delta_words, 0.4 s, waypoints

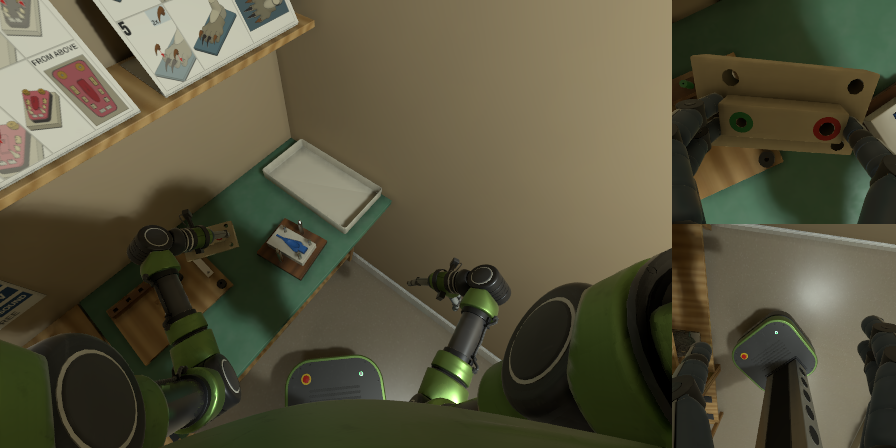R 305 863 255, 3 100 6, 89 0 -46, 126, tips 0 -75 146, 12 74 147, -12 74 147. L -402 786 401, -18 89 41, 94 3 34, 100, tips 0 58 146, 12 -59 147, -12 -59 147. Base. Camera 970, 0 86 51, 100 0 0

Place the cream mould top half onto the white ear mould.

R near 1 tipaway 0 L right 114 down 11 away 75 tipnear 4 cw 31 tipleft 7 close 15t500471499i500523501m500522501 B500500500
